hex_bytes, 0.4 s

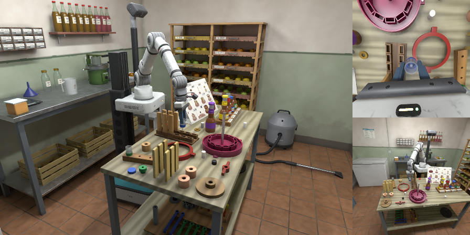R 40 485 1229, 10 99 -4, -38 0 -93, 33. Base. Camera 647, 0 35 93, 100 0 0

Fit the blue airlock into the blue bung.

88F34A72F8327CD62EC60800800800
